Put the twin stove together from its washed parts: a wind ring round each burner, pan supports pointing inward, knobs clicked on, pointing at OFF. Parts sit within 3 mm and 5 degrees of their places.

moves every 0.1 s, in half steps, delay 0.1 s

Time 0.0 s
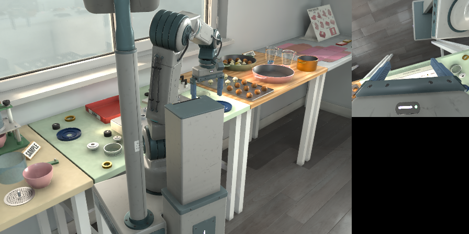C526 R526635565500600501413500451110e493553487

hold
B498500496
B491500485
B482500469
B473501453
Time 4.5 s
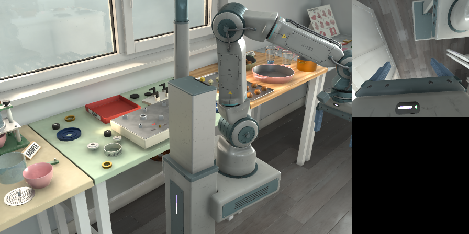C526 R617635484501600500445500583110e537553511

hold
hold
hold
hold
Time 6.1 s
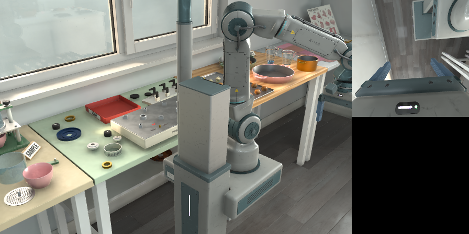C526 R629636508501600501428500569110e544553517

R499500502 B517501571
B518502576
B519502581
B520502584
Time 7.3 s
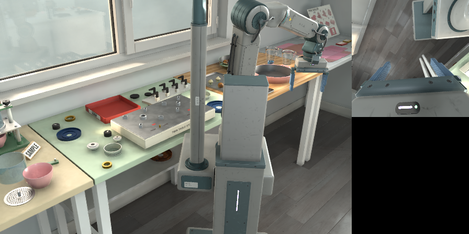C526 R626636588500600501400500505110e556553540

B522503590
B522503588
B521503585
B521503581
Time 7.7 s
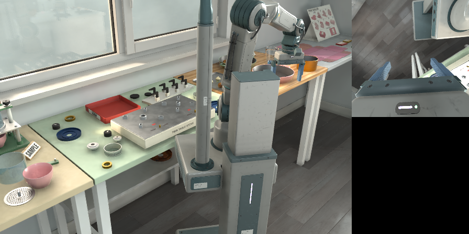C526 R611636614500600501402500480110e556553550

B520503578
B519502575
B518502571
B517502567
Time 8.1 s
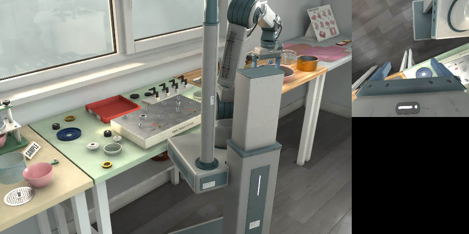C526 R595636631500600501408500461110e554553556

B516502564
B515502559
B514502554
B512502548
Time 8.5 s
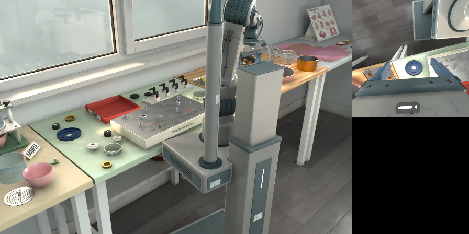C526 R576636645500600501418500443110e551553564

B510502542
B509502537
B507502532
R502500501 B506502525
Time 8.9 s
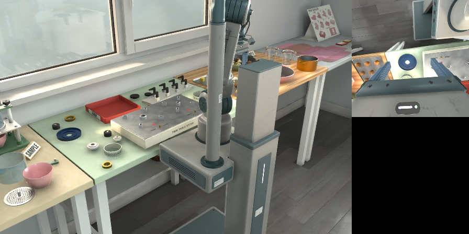C526 R565636651500600501425500434110e548553568

B504501518
B503501512
R501500498 B501501506
hold
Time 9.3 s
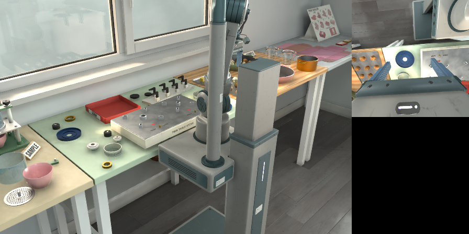C526 R561636653500600501427500432110e547553569

hold
hold
hold
R502514514500502500460 B500500500
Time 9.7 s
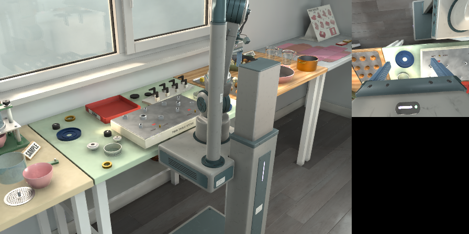C526 R561636653500600501427500432110e547553569

R506532532499504502460
R507556550496506502460
R508574562496508502460
R510586566498510503460
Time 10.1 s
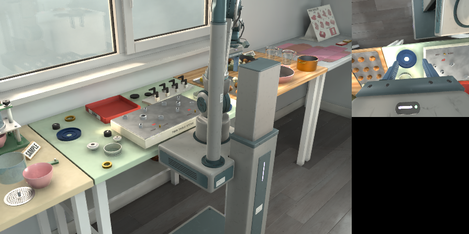C526 R563646662498600499424498435034e538551587

R512590564499510502481
R511592561499508502500
R510592560498508503500
R510594560499508504500
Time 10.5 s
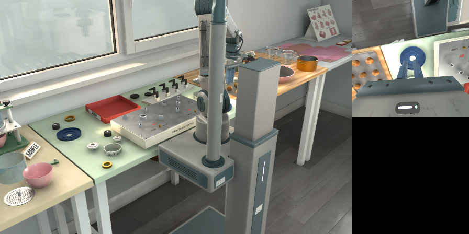C526 R564662673497600497421496439015e529555608

R509594557500508503500
R508594552500508503500
R506590548499506502500
R505574536499504502500
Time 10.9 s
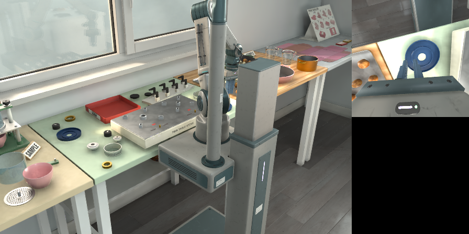C526 R567684686494600496417493444015e527570636

R502552527
R500524513502502501500
R500508503
hold
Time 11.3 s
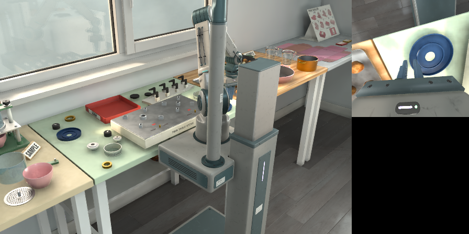C526 R567691689494600496417492445015e528574642

hold
R500510500
R500522500
R500528500
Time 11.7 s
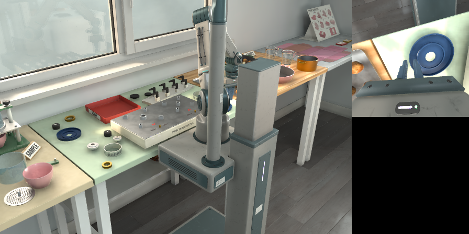C526 R567693689494600496417492445015e528575643

R500526500e497516518
R502518501
R500512500
hold
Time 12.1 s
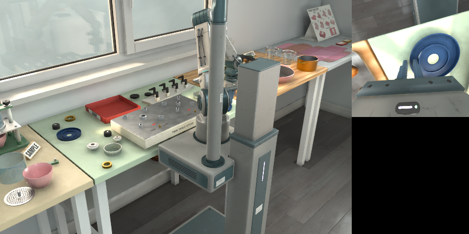C526 R567697690494600496417492445015e528577646

hold
hold
R500500500500500500485
hold
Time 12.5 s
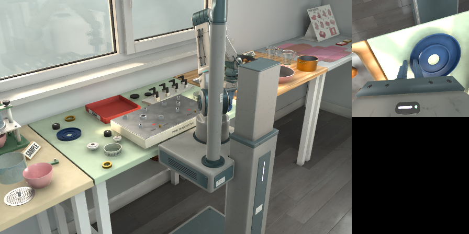C526 R567698689494600496417492445012e528578646

hold
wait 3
R498478499
R492456494
R475430483
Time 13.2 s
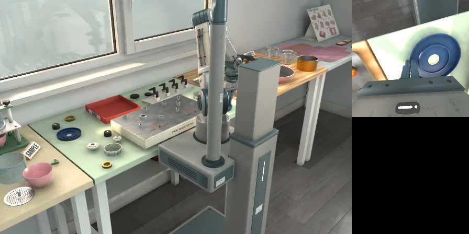C526 R567697689494600496417493445002e528577645

R455418473500502500500
R438418463
R427430454499502502500
R417450447499502502500
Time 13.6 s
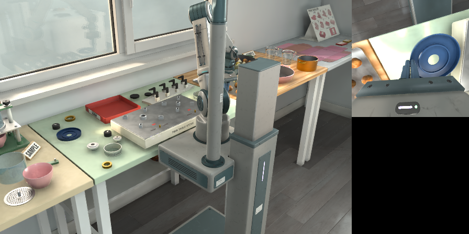C526 R559681684494600497416493446002e523567631

R411468442
R408482440497502500500
R406490441497504500500
R406494441
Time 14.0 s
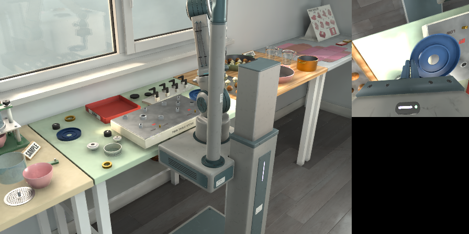C526 R541674673494600496415493447002e520558613

R405496440500502500500
R406498439499502502500
R406498439499502502500
R406498439499504502500
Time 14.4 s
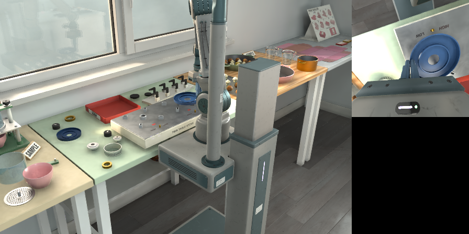C526 R521673660494600496414493449002e522554599

R405498440
R405498440
R406498441499502502500
R408500440499504502500
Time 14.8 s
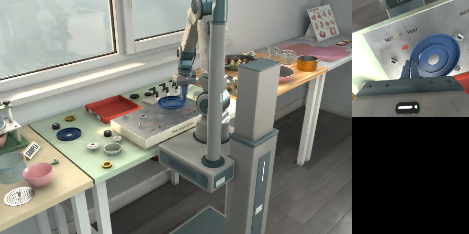C526 R499673646494600496413493451002e525552591

R406500441
R406504441500502503500
R411506445500502503500
R430508454499502502500
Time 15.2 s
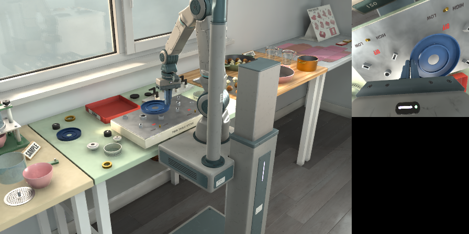C526 R480674634494600497412493453002e522552589

R450506470499502502500
R474504485
hold
hold
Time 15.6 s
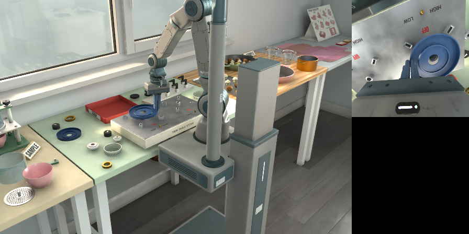C526 R471675628493600497412493454002e518553589

hold
hold
R498512499498500503500
R498524496498500506500
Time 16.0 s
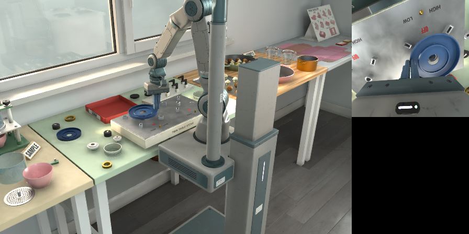C526 R471675628493600496412492454002e518553589

R498526496
R500522497e476506502
R500520500
R500522500
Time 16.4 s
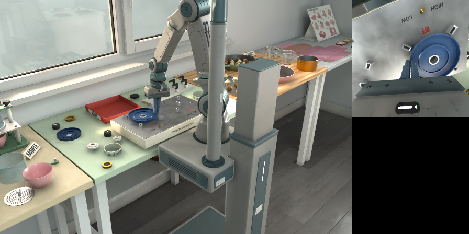C526 R470681628491599496412490454002e514554590

R500514500
hold
hold
R500500500500500500512
hold
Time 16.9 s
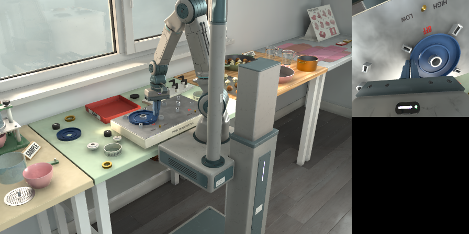C526 R470683627491600496412490454002e510555591

hold
hold
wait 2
R498478499
R492458494
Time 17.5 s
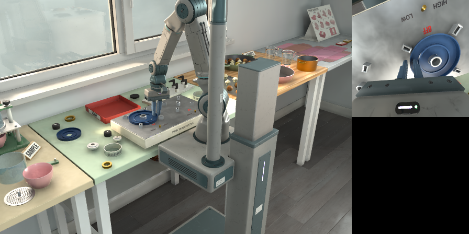C526 R470683627491600496412490454014e512554590

R465456473501498498500
R435468450501498496540
R416480436501496496540
R412486433502496497540
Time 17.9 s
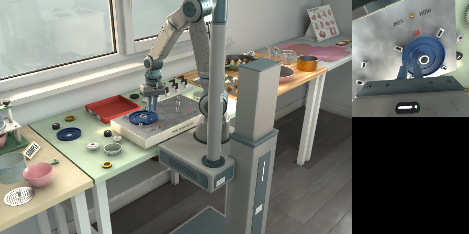C526 R461675621493600496412492453032e514553586

R411494432501496498520
R409502431501496498500
R411508432501496498500
R412512431502496497500
